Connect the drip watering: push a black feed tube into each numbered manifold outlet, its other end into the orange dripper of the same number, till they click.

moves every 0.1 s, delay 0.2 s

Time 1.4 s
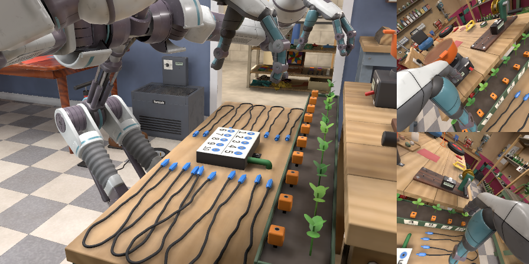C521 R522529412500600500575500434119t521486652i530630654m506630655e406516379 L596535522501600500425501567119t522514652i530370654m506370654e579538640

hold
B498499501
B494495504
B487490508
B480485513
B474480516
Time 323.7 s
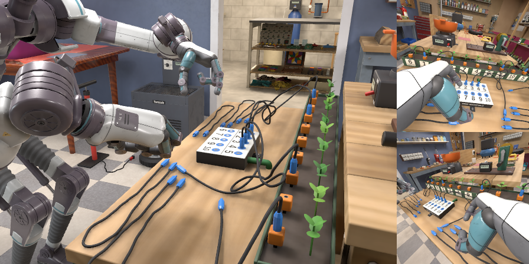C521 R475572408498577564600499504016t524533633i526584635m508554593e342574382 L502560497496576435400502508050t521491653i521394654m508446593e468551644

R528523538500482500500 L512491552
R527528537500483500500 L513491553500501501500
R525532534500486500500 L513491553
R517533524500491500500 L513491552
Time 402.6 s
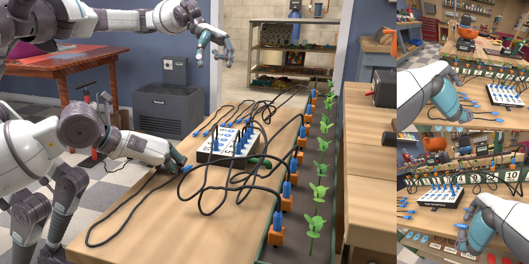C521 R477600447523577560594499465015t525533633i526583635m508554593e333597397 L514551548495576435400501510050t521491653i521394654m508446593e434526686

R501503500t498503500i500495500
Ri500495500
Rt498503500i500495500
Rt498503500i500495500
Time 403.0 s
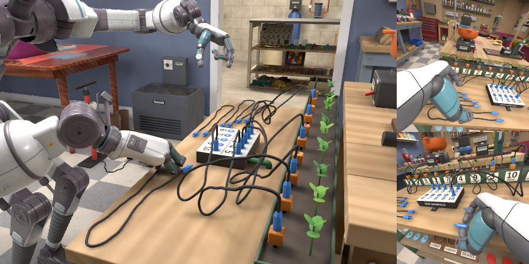C521 R477600447523577560594499465009t526536633i527577635m508554593e333597397 L514551548495576435400501510050t521491653i521394654m508446593e434526686

Rt498503500i500495500
Rt498504500i500495500
Rt498504501i500495500
Rt498500501i500499500
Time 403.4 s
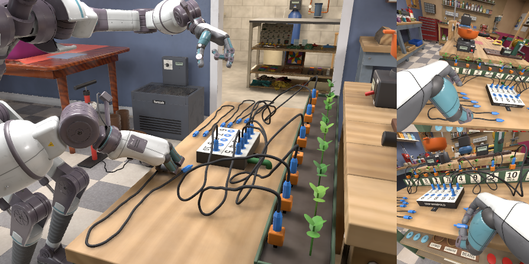C521 R477600447523577560594499465003t526539633i527571636m508554593e333597398 L514551548495576435400501510050t521491653i521394654m508446593e434526686

Rt499503498i501496497m500500499
Rt499507496i501493495m500499496
Rt500511495i502490494
R501500500m500500496
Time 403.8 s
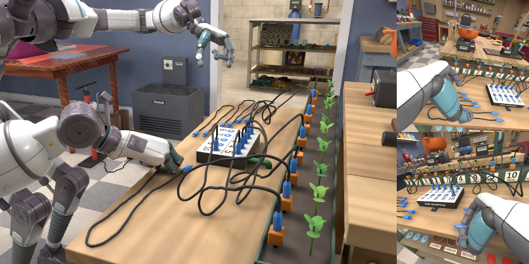C521 R477600447523577560594499465001t526540633i527568636m508554593e333597397 L514551548495576435400501510050t521491653i521394654m508446593e434526686

R501497500t500511496i502490495m500500496
R500494500m500500496
R500491500t500507498i501493497m500500496
R500489500t500504499i501496498m500500496
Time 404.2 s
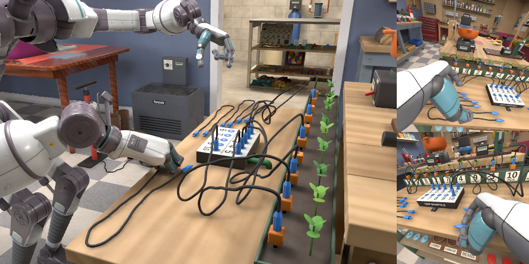C521 R477600447523577560594499465000t525541632i528567635m508554587e333597398 L514551548495576435400501510050t521491653i521394654m508446593e434526686

R500489500m500500496
R500489500t500505498m500500496
R500490500m500501497
R500493500
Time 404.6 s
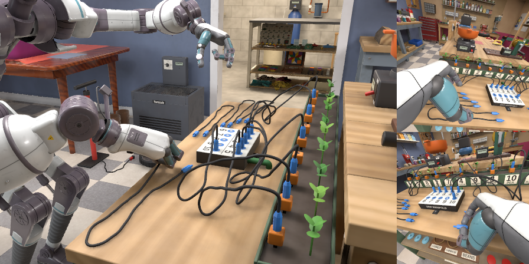C521 R477596447523577560594499465000t525541633i528567635m508554582e335595397 L514551548495576435400501510050t521491653i521394654m508446593e434526686

Rt501505498m500502499
hold
hold
R504487498497498499500t501506498i500495497
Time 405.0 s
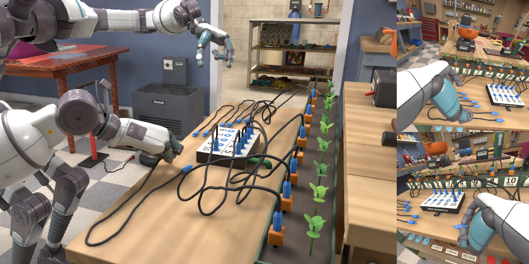C521 R477593447523577560594499465000t524541633i528568635m508555579e336595396 L514551548495576435400501510050t521491653i521394654m508446593e434526686

R508473496493496497500
R514465495489494496500t501508497i501493497
R518466494487492495500t501507497
R520468492486491494500
